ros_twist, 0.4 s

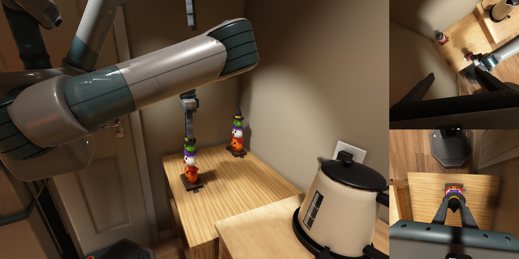R 503 9 262, 0 0 -100, 19 98 0, 34. L 612 181 713, 6 -3 -100, -48 -88 0, 128. Base. Camera 253 -659 577, 36 85 -38, 92 -40 -3

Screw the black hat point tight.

right_twist: {linear: {x: 0.000, y: 0.001, z: -0.002}, angular: {x: -0.02, y: 0.00, z: -1.91}}
right_gripper: {position: 0.028}
left_twist: {linear: {x: 0.000, y: 0.000, z: 0.000}, angular: {x: 0.00, y: 0.00, z: 0.00}}
left_gripper: {position: 0.128}
cmd_vel: {linear: {x: 0.000, y: 0.000}, angular: {z: 0.000}}
